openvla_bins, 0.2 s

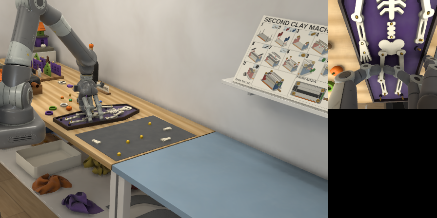R -396 19 2122, -7 94 33, 59 31 -74, 4, tips 0 -15 158, 30 111 167, 0 12 160, -30 111 167. Base. Camera 786, 7 -94 -34

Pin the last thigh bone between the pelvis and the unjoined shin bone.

128 127 128 128 128 128 10 128 126 128 128 128 128 128 131 129 128 128 128 128 128 128
